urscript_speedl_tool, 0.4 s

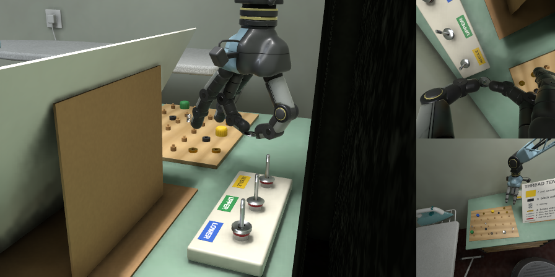R 79 222 655, 0 100 0, -69 0 72, 16, tips 0 -23 158, 30 106 170, 0 16 160, -30 106 170. Camera 1077, 1 34 94, 100 -2 0

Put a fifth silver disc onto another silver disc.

speedl(in_tool([0.153, -0.169, -0.006, 0.00, 0.00, 0.72]), a=5)
rq_move(253)
set_thumb([0.000, 0.000, 0.000])
set_index([0.000, 0.000, 0.000])
set_middle([0.000, 0.000, 0.000])
set_ring([0.000, 0.000, 0.000])
